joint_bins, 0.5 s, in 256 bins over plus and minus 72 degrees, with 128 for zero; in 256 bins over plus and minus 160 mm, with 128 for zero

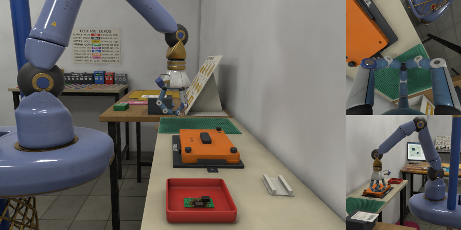R joints -29 14 -8 117 3 48 -97, 419 144 865, 1 1 -100, -44 90 0, 11, tips 0 -13 131, 12 7 131, -11 7 131. Torso joints 425. Base. Camera 398 -673 1047, 1 98 -22, 100 -1 1

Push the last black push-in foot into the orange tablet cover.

133 131 115 127 134 126 171 0 128 128 128 128 128 128 128 128 128 128 128 128 128
